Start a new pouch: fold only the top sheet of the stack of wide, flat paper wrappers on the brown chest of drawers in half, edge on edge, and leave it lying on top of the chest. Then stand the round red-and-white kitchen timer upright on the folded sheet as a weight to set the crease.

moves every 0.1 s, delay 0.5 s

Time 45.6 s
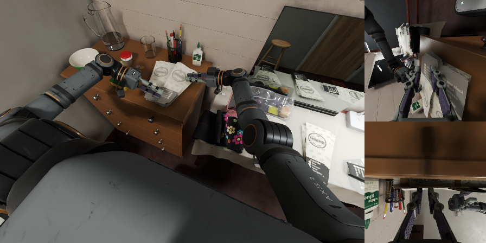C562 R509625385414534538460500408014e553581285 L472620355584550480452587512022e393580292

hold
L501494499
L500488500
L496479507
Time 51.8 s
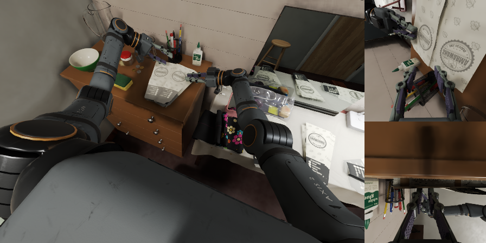C562 R509625384414534538460500408014e553581285 L477613405575565511434575506050e430589319

L444494503513495524500
L445496504513496524514
L445498505513496523500
L446499506513496523513
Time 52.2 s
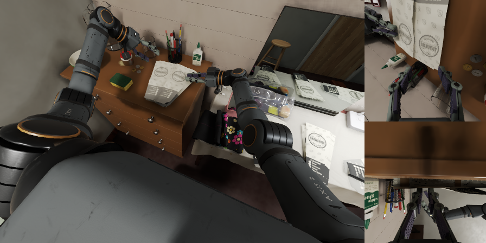C562 R509625384414534538460500408014e553581285 L460608405556579524417555512068e417587315

L446501507513495523500
L449503507512495523500
L463502505509496517500
L478501502
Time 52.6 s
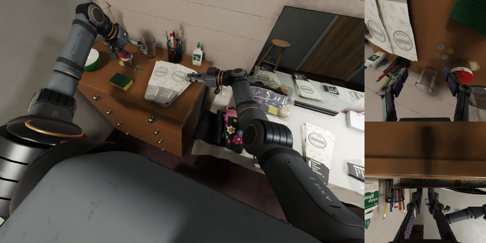C562 R509625384414534538460500408014e553581285 L443607406534586538406531513086e407582309

hold
hold
hold
hold
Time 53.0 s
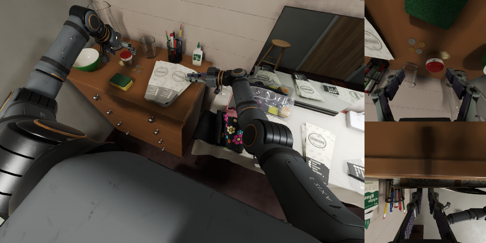C562 R509625384414534538460500408014e554581285 L427608409511586550401506511095e398576304

L498515512
L498531524
L499544532
L503547532500500500492
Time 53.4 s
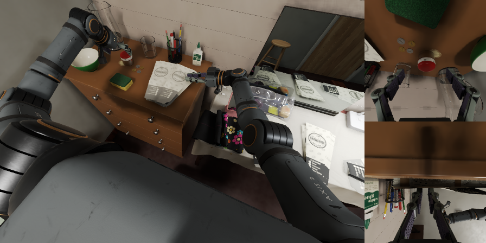C562 R509625384414534538460500408014e554581285 L423608410505585553400500509095e396574303

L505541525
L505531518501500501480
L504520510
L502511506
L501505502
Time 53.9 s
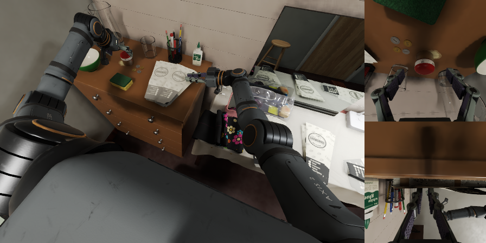C562 R509625385414534538460501408014e554581285 L422615415506585553400501509095e404582306

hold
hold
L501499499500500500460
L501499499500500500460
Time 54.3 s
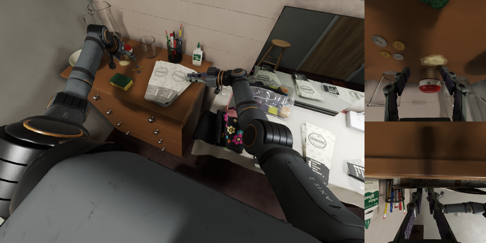C562 R509625384414534538460500408014e553581285 L422626422505585553400500509075e414588311

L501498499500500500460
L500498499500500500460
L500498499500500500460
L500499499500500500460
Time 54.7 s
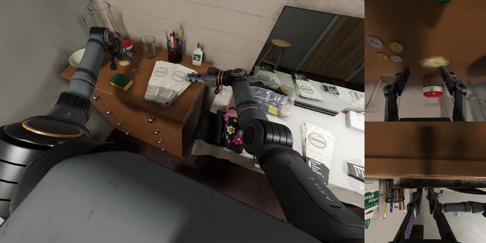C562 R509625384414534538460500408014e553581285 L423628423505585553400500509075e415588311

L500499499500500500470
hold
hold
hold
